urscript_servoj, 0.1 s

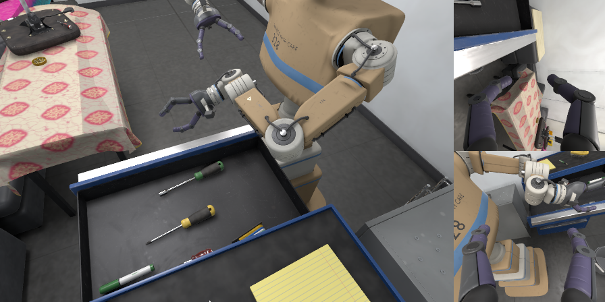R joints 136 59 -137 130 -5 33 -163, 295 -103 281, -8 89 -44, 96 -6 -29, 126, tips 0 -74 146, 0 74 147. L joints 65 16 -78 108 -32 -90 -76, 531 60 159, 92 -4 -38, 38 -12 92, 59, tips 0 38 146, 0 -37 147. Torso joints 503. Camera 589 681 727, -24 -59 -77, -93 38 0
servoj([2.3795, 1.0228, -2.3838, 2.2691, -0.0803, 0.5788, -2.8426]) # right
rq_move(0) # right
set_thumb([0.000, -0.074, 0.146]) # right
set_index([0.000, 0.074, 0.147]) # right
servoj([1.1393, 0.2710, -1.3596, 1.8826, -0.5580, -1.5652, -1.3330]) # left
rq_move(136) # left
set_thumb([0.000, 0.038, 0.146]) # left
set_index([0.000, -0.037, 0.147]) # left
set_torso([0.503])

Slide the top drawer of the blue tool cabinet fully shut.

servoj([1.1336, 0.1191, -1.4556, 1.6896, -0.4940, -1.6977, -1.2314]) # left
rq_move(135) # left
set_index([0.000, -0.038, 0.146]) # left
